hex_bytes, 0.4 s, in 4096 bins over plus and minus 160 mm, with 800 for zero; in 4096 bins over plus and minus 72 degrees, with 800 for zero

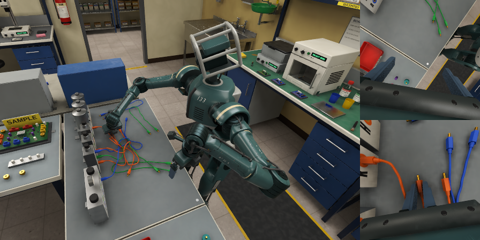R -416 924 1011, -29 86 42, 82 0 57, 14. L 32 648 522, -18 97 19, 71 -1 70, 110. Base. Camera 940, 2 62 78, 100 -3 0

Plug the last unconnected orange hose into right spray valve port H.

8487ED77280E805808FFF800800800800800800000800800800
